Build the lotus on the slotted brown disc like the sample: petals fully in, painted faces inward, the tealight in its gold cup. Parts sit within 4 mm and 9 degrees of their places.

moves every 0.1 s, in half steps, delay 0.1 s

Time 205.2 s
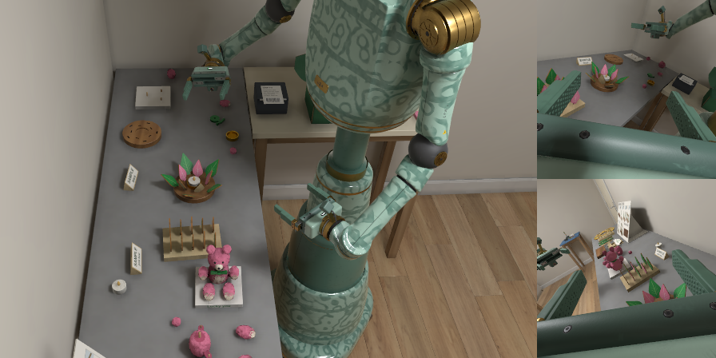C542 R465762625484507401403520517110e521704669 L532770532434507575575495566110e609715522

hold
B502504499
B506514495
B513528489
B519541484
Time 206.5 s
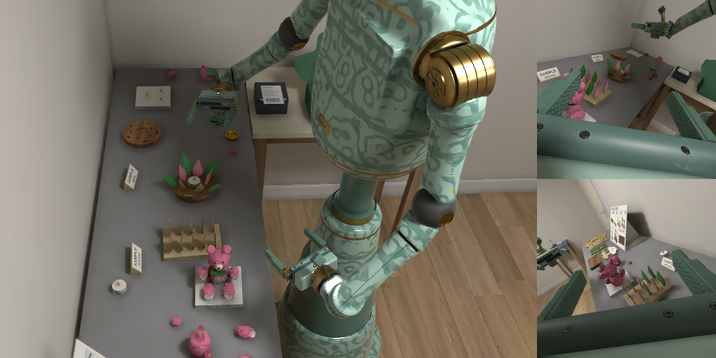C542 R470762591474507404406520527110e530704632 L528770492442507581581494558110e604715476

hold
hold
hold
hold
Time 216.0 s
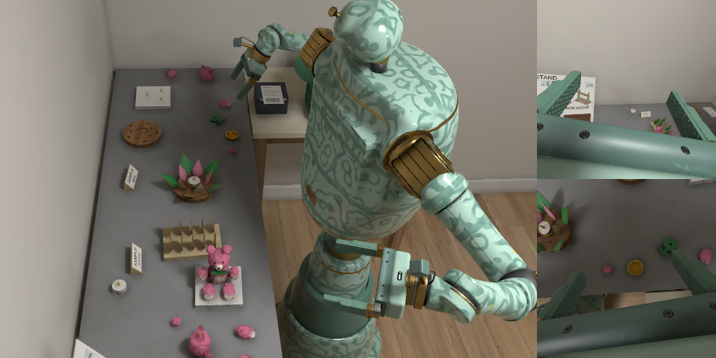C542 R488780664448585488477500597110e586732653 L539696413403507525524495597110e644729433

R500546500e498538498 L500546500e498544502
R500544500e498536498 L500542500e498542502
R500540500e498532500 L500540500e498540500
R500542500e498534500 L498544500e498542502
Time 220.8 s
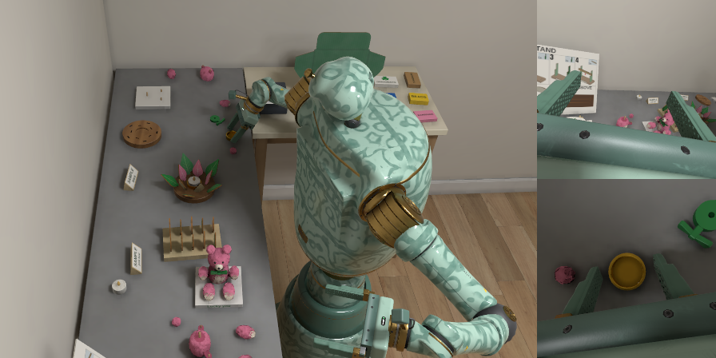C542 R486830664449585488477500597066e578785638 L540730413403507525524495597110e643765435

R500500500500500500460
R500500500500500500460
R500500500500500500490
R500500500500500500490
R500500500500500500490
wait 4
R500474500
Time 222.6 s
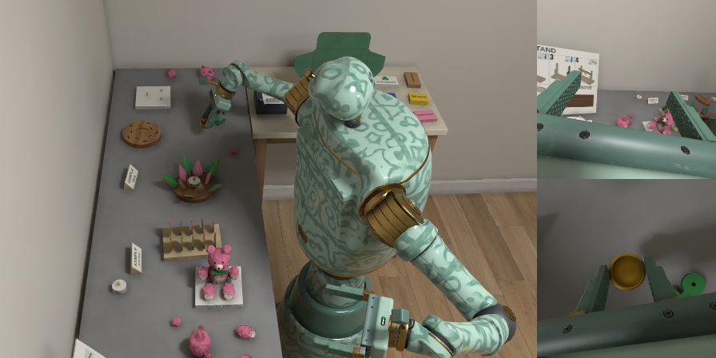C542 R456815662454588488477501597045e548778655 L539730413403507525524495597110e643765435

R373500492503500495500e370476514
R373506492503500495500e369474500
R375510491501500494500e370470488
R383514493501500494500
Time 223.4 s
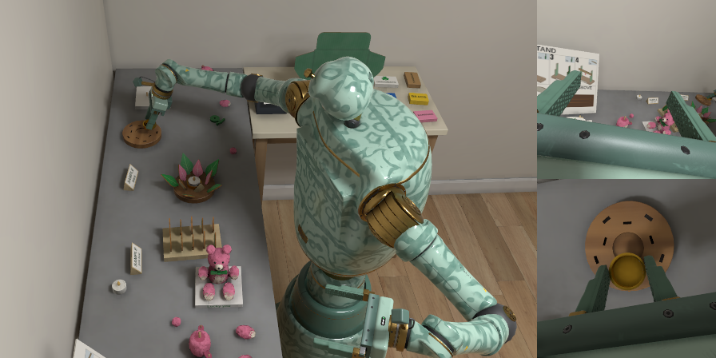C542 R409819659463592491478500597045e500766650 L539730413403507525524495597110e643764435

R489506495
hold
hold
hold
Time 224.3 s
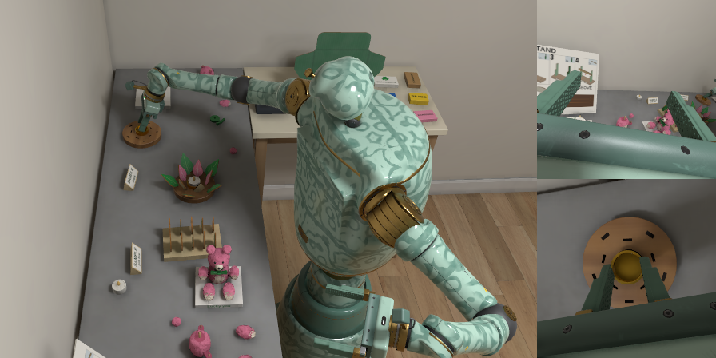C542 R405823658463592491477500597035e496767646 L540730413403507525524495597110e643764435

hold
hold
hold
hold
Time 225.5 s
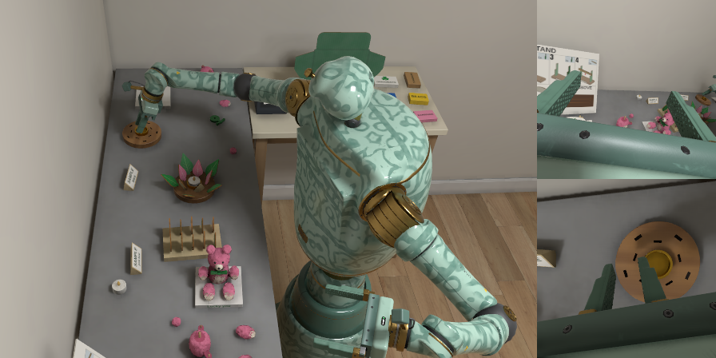C542 R407815640464592487469501595053e499768648 L540730413403507525524495597110e643764435

R510502363496474501500e489510485
R510502361494472501500
R511504359494470501500
R511502359493470503500
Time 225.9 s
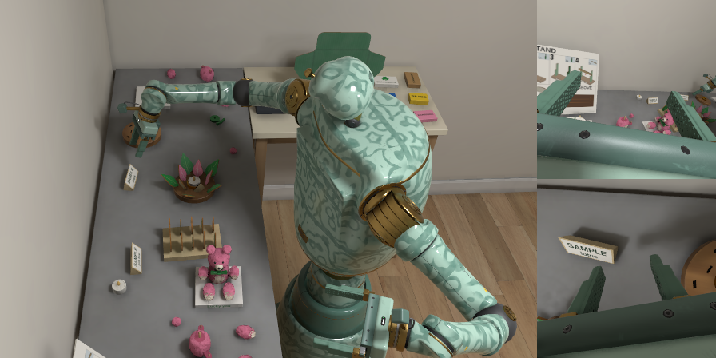C542 R409815611467592478452503588058e496771644 L540730413403507525524495597110e643764435

R511502359491468504500e476530452
R511502359491466504500e473532445
R512502363493468505500e472528441
R512502361492468507500
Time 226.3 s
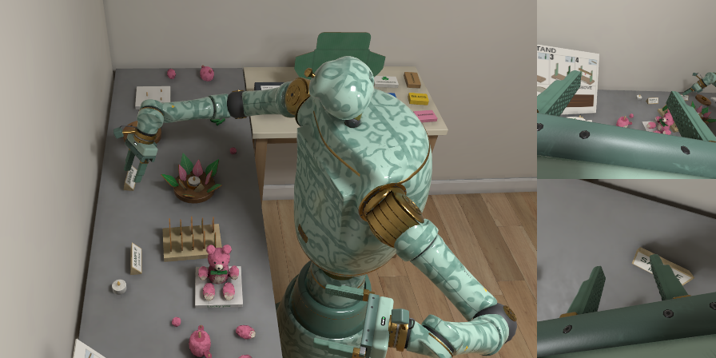C542 R412816582471590467433506574058e491776633 L540730413403507524524495597110e643764435

R510500361490468506500e470510442
R510502361490468506500
R510500363492470508500
R512502361492472508500
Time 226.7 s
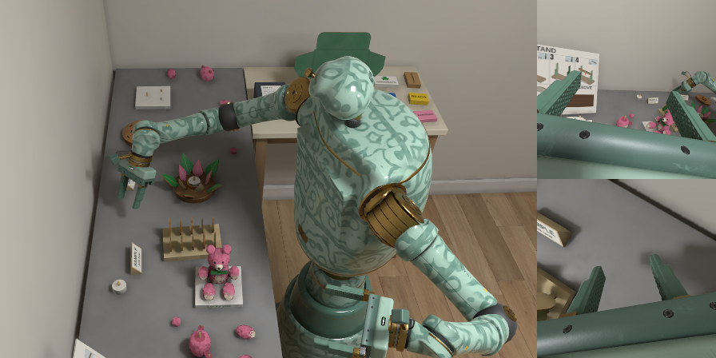C542 R414816553476586456418506556058e484779619 L539730413403507525524495597110e643764435

R512500363490474508500
R512500363490476508500
R512500363492478508500e478496413
R511500367494480509500
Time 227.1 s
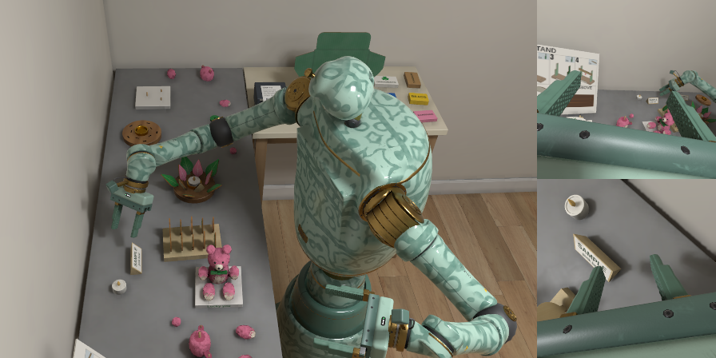C542 R416816527480583447409504542058e481780605 L539730413403507524524495597110e643764435

R509502377494484507500
R507502405495488505500
R504500435
R503500468497498503500
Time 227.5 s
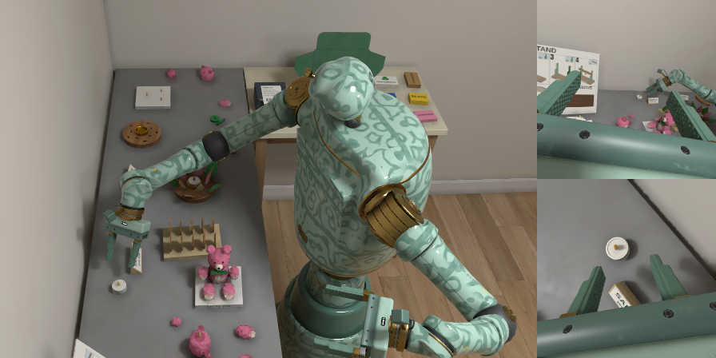C542 R418817502483580442405501530058e478778587 L539730413403507524524495597110e643764435

hold
hold
hold
hold
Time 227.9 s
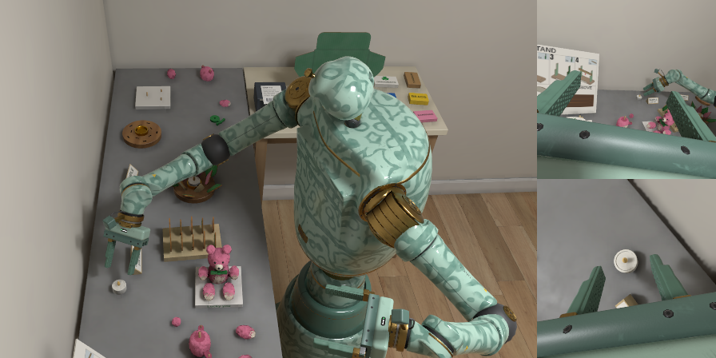C542 R419817498482579441404500529058e478778584 L539730413403507525524495597110e643764435

hold
R501512486500500498500
R500528471
R500540471e503496466
R498544481e504498472
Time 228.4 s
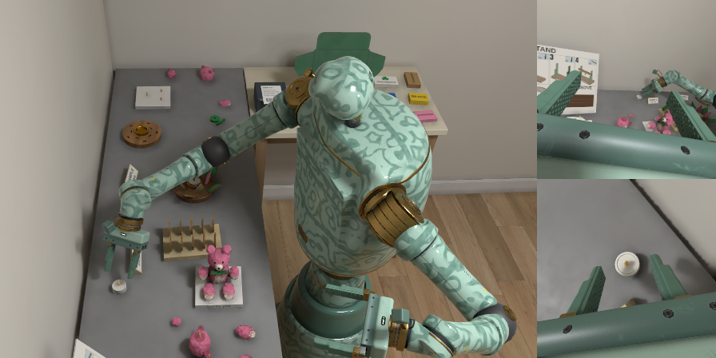C542 R419821494483579441404501529058e478777579 L539730413403507525524495597110e643764435

R496536489
R497524493
R499510496
hold
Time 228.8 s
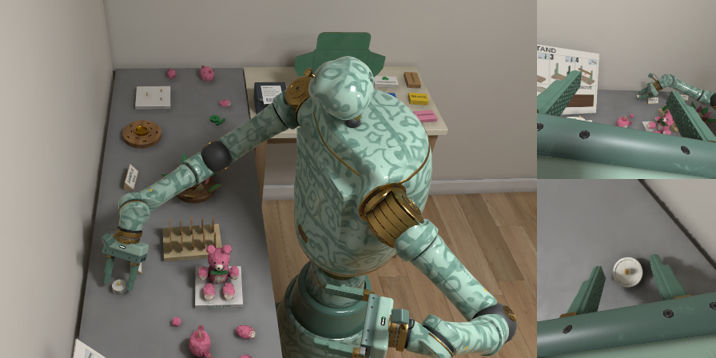C542 R418827492483579441404501529058e479777575 L539730413403507525524495597110e643764435

hold
R502500502
hold
R500500500500500500460
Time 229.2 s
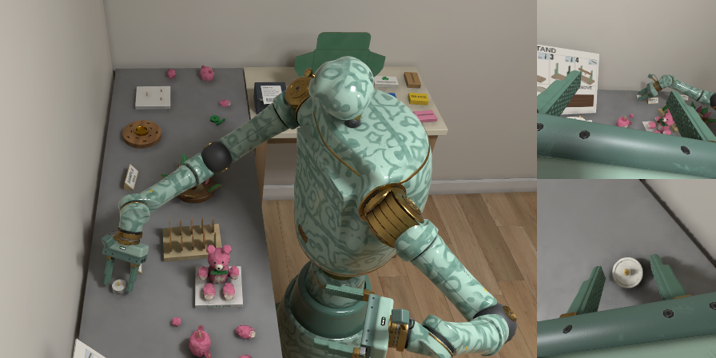C542 R418828492483579441404500529058e479777575 L539730413403507525524495597110e643764435

R500498500500500500460
R500498500500500500460
R502500500500500500490
R500500500500500500490
R500498500500500500490
hold
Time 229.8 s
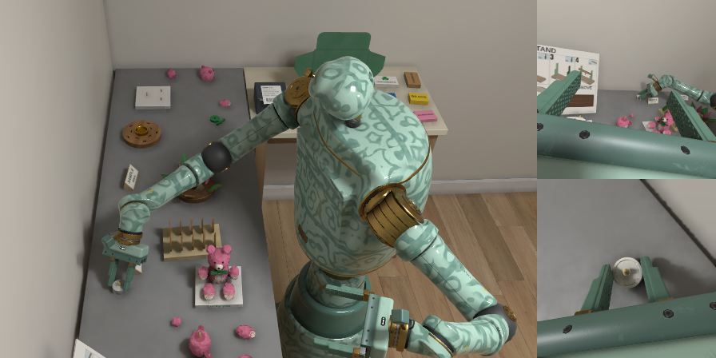C542 R418828491483579441404500529036e479777575 L540730413403507525524495597110e643764435

hold
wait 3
R500474502
R498448508
R489442541502504500500
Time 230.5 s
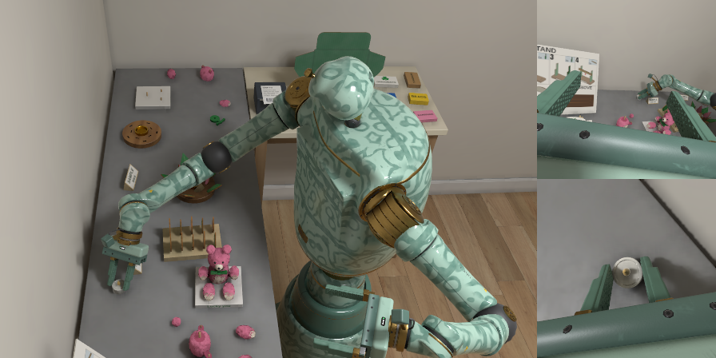C542 R418824491482579441404500529036e478776577 L539730413403507525524495597110e643764435

R480456580502508498500
R472468610503512497500
R469472624503516495500
R471478631503520495500e502498593
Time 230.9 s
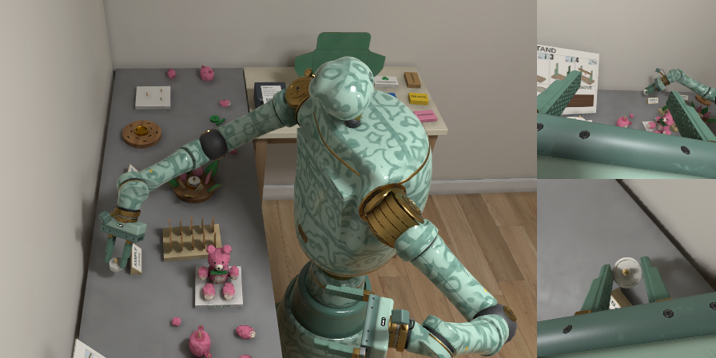C542 R413815509479580444407501536036e475775595 L539730413403507525524495597110e643764435

R475484632505522495500e511500590
R479488635505524497500
R482490635505526497500
R489494635505526497500
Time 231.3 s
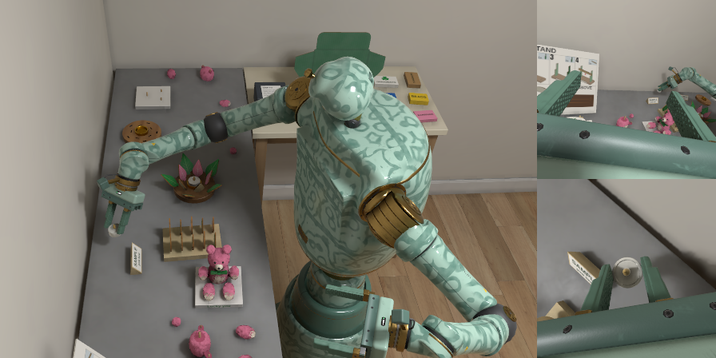C542 R408812536473582450414502550036e478774614 L539730413403507525524495597110e643765435

R493498636505526497500
R495500636505528497500
R495500636503530497500
R495500634503530497500e540484568
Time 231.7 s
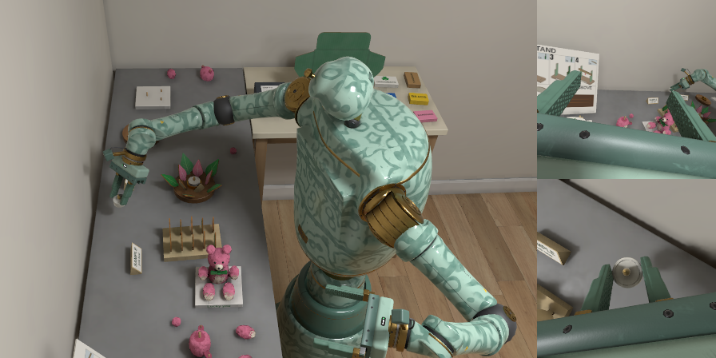C542 R406812565466584459426502567036e485771632 L539730413403507525524495597110e643765435

R495498634502528498500e541482564
R495498634504528501500e540478560
R497500635504528501500
R497500635502528500500
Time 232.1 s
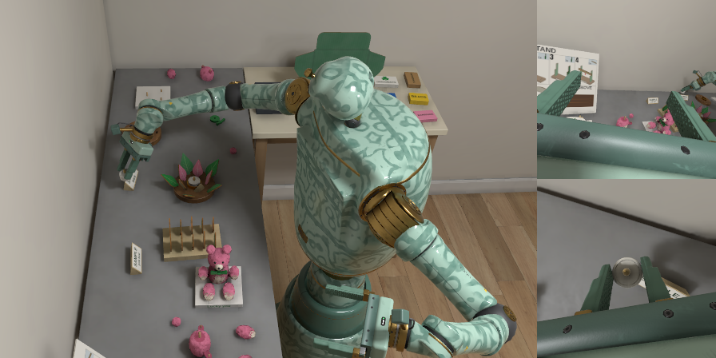C542 R405812593459585468441502581036e494766645 L539730413403507525524495597110e643764435

R499500635502528500500
R503502634502526502500
R510506633502524502500
R514510630500524502500e539476535
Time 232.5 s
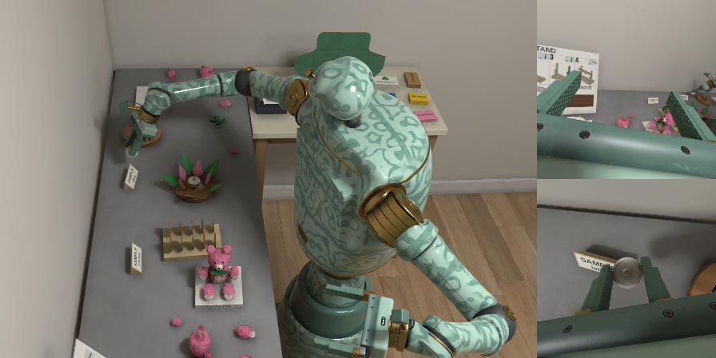C542 R405813618453585476456501590036e500761652 L539730413403507525524495597110e643764435

R517510629500522502500e537480529
R522514624502518502500e536484524
R524512616502516502500
R521512593500512502500
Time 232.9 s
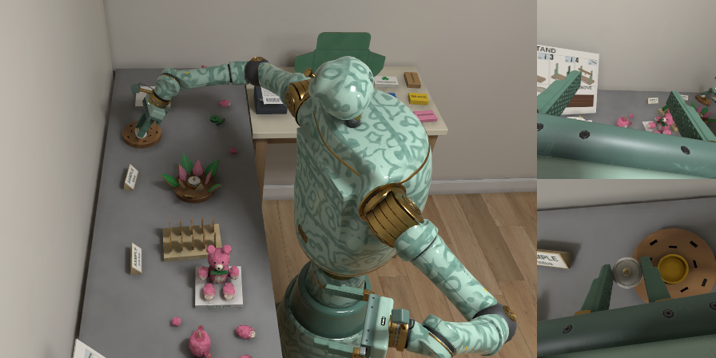C542 R409815645449584484470501596036e508756659 L539730413403507525524495597110e643764435

R512508564
R505506532502504500500
R502502509
hold
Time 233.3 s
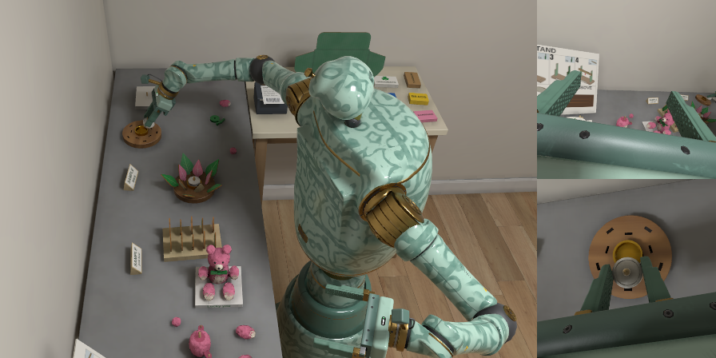C542 R412817660447584487476500597036e511756661 L540730413403507525524495597110e643764435

hold
R484504497
R471512494498500500500
R467516493
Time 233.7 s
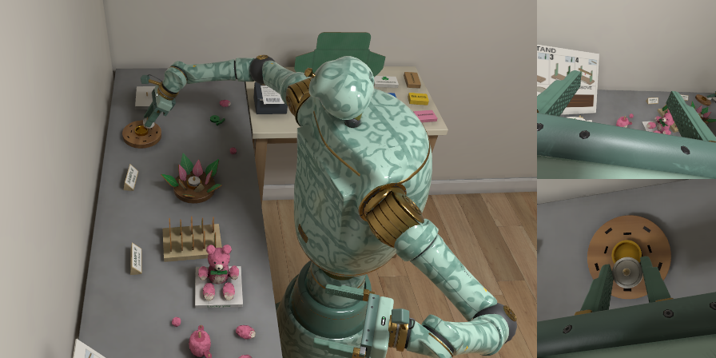C542 R410818660447584487477500597036e508757659 L540730413403507525524495597110e643764435

R473518494
R482514496500500500500
R492512498
R498510500498500508500
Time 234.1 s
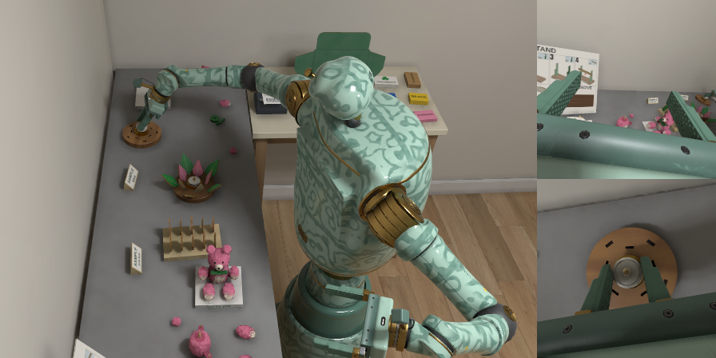C542 R404821658447584487477501597036e504761655 L539730413403507525524495597110e643764435

R502510498496500518500
hold
R502500502499500506500
hold
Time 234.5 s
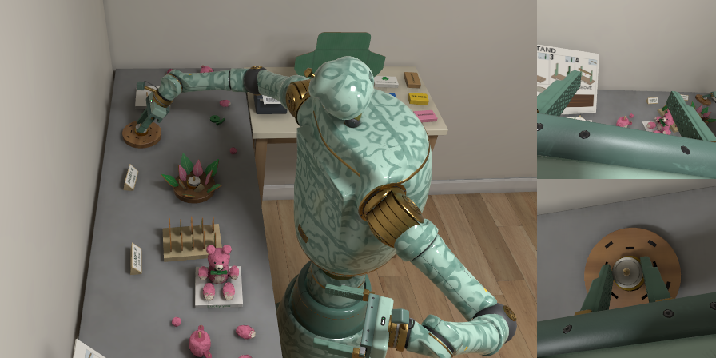C542 R405823658441579485477501597036e507763656 L540730413403507525524495597110e643764435

hold
R500506500
R500510500
R500510498
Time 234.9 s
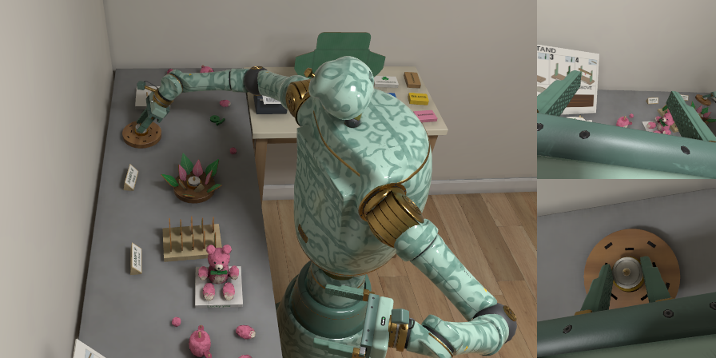C542 R405823658441579485477501597036e507763655 L540730413403507525524495597110e643764435

R502504500500500500512
R502504500
hold
hold
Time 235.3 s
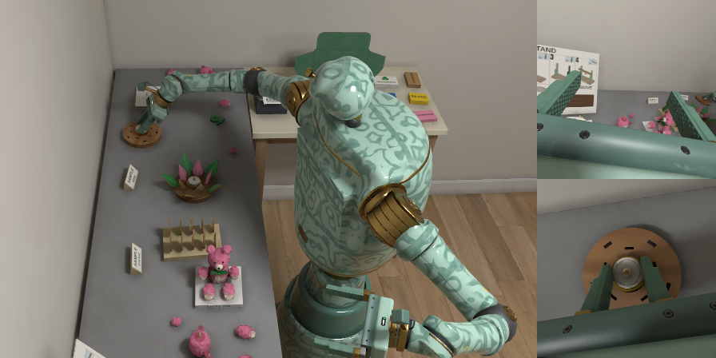C542 R405824658440579485476501597036e507764655 L540730413403507525524495597110e643764435

hold
hold
R502494500
R506472501
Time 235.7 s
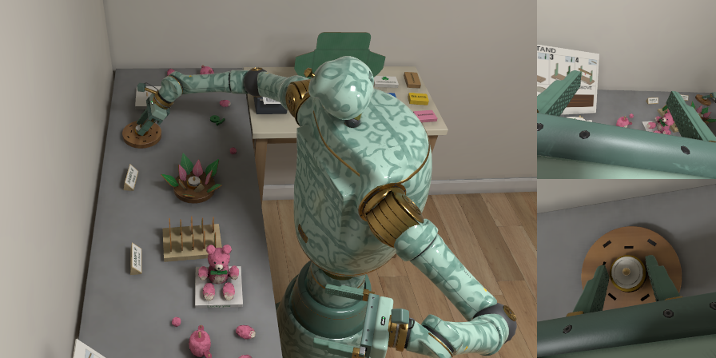C542 R405825658441579485476501597048e507764655 L539730413403507525524495597110e643764435

R512446501
R524420493e533446538
R535404479500498500470e545446539
R542396468e550464532
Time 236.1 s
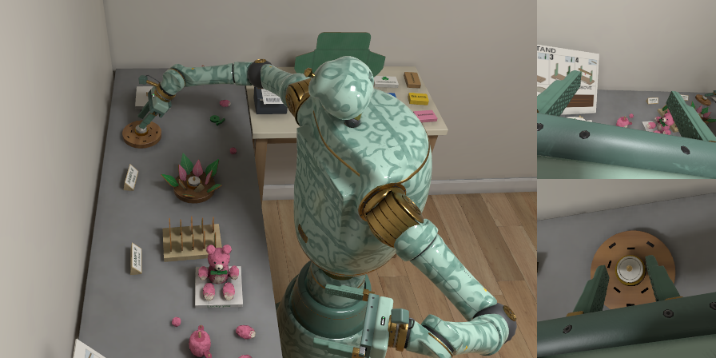C542 R409812658441579485477501597048e514754662 L539730413403507525524495597110e643764435

R544396467
R539414474
R528438484
R516468493
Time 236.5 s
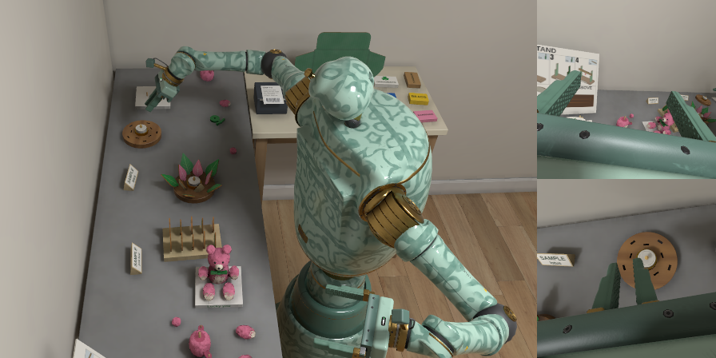C542 R417793652441579485476500597018e522753665 L540730413403507525524495597110e643764435

hold
hold
hold
R506502471496498499500
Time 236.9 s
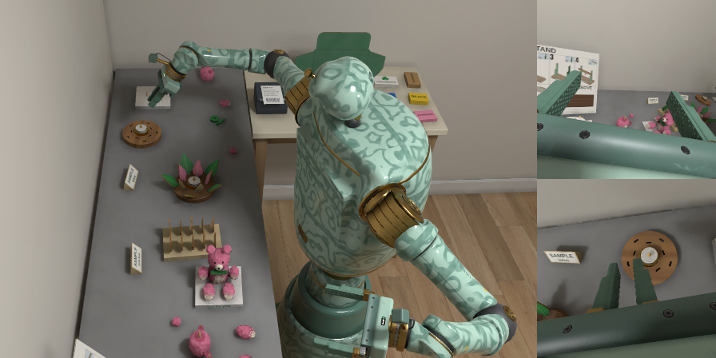C542 R418790652441579485476501597018e522753665 L539730413403507525524495597110e643764435

R515504440494494499500
R525504407490488498500
R529506386484484497500
R534508372479480495500
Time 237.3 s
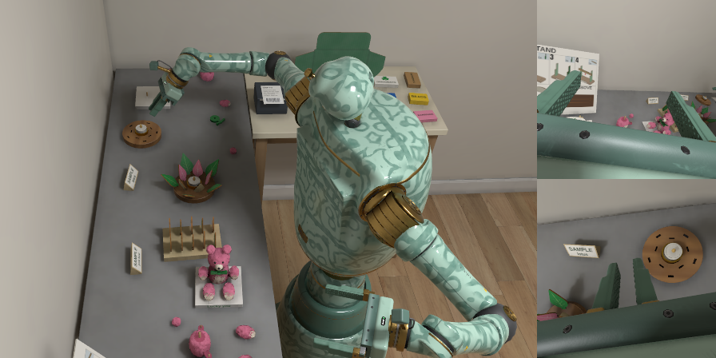C542 R422791634443579475469508595018e523754665 L540730413403507525524495597110e643764435

R535508370477476495500
R535506370476476497500
R535504370476476497500
R537504369476476497500
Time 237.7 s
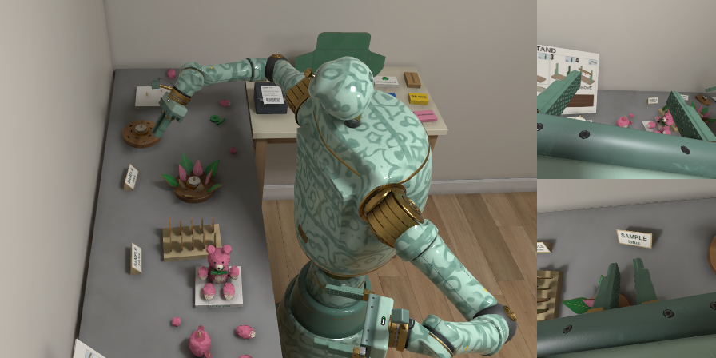C542 R429793610450575457456522587018e522756664 L539730413403507525524495597110e643764435

R537502371478478497500
R535498370484480499500
R531494376490482500500
R528490390500480502500
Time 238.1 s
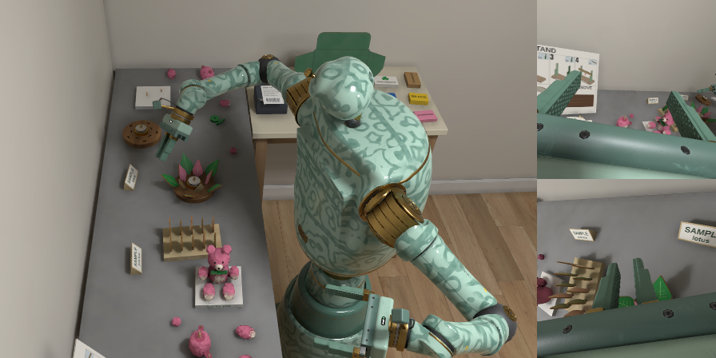C542 R437793580460569440443533575018e512755661 L540730413403507524524495597110e643764435

R527486406507478504500e443510469
R524482409511472505500e445548453
R527478395515464507500e429560431
R530474384519456508500e414540417
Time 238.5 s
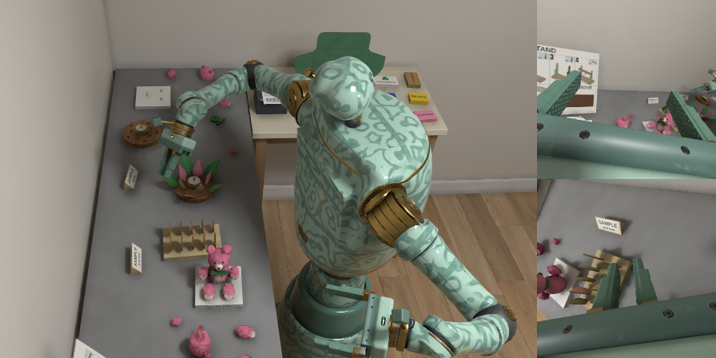C542 R443789559470573438428526564018e499761652 L540730413403507525524495597110e643764435

R533472380519450508500e408522406
R533470380518446510500
R534472383516442510500
R534470383514440509500
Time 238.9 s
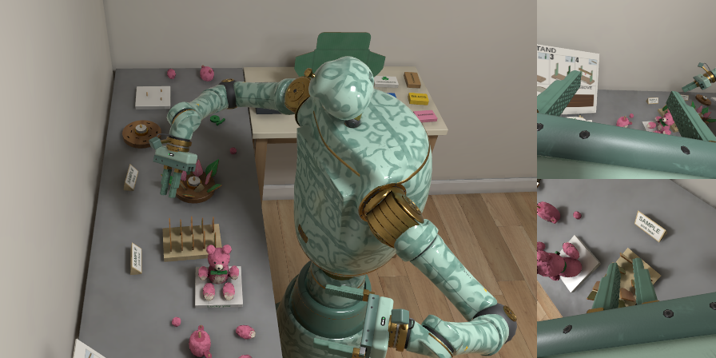C542 R449785537486579440409514539018e485764637 L539730413403507524524495597110e643764435

R535470381510438508500
R535470381508438508500
R534470383505440507500
R534470383501442506500
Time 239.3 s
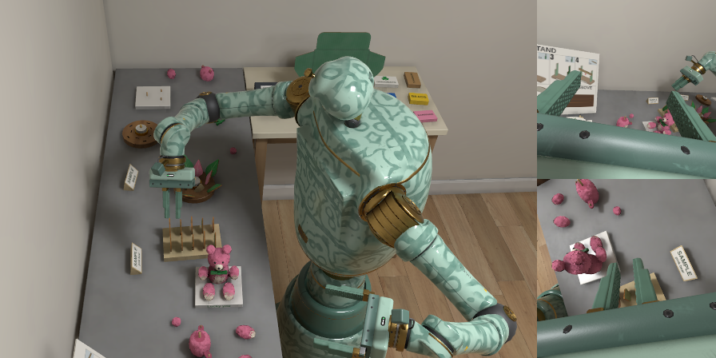C542 R457778509509584447401505491018e468758605 L539730413403507524524495597110e643764435

R534470383499444506500
R532470384497450503500e493464372
R532470384495456503500e506464372
R529474396496464501500e515464387
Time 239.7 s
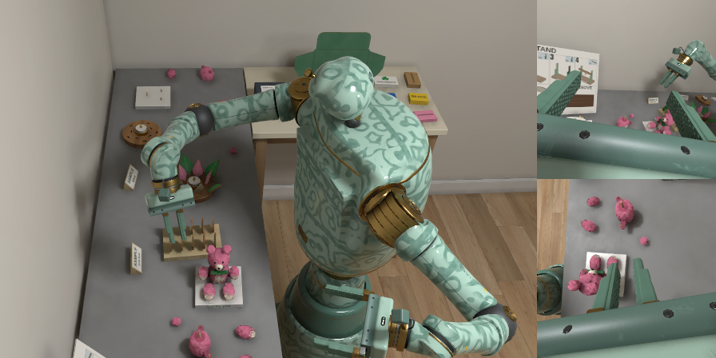C542 R464772485526584453411502455018e466749578 L539730413403507524524495597110e643764435

R522478419496476501500
R513486450496488501500
R505494477
hold
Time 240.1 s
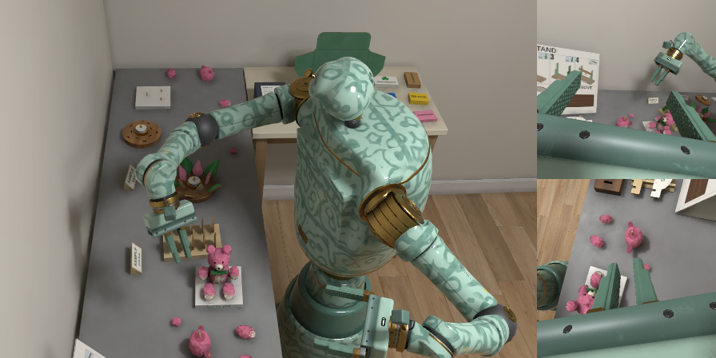C542 R468769472530584455417500444018e469744564 L540730413403507525524495597110e643764435

hold
hold
hold
hold
B500497493
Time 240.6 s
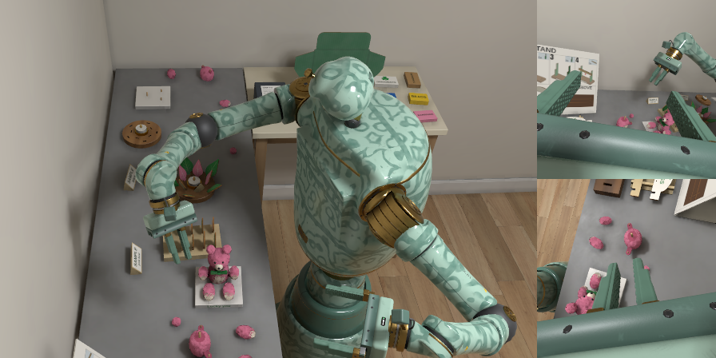C542 R467769472530584455417500445018e469744565 L540730413403507525524495597110e643764435

B499492480
B499485464
B498479449
B497474437
